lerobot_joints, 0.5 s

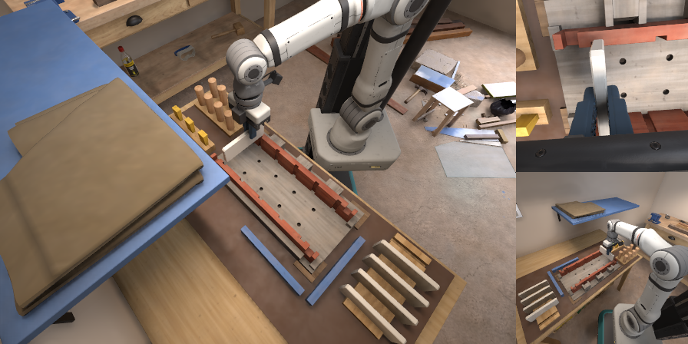R joints 67 4 100 0 75 -20, 235 -401 145, 1 0 -100, 73 68 1, 11. Torso joints 300. Base. Camera 671 -381 683, -49 0 -87, 2 100 -1
{"j1.pos": 66.6, "j2.pos": 4.5, "j3.pos": 100.3, "j4.pos": 0.4, "j5.pos": 75.0, "j6.pos": -19.5, "grip.pos": 10, "t1.pos": 299.7, "forward.pos": 0.0, "left.pos": 0.0, "turn_left.pos": 0.0}

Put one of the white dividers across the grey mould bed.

{"j1.pos": 66.6, "j2.pos": 4.9, "j3.pos": 100.3, "j4.pos": 0.1, "j5.pos": 74.1, "j6.pos": -19.1, "grip.pos": 0, "t1.pos": 299.7, "forward.pos": -0.2, "left.pos": 0.0, "turn_left.pos": 0.0}
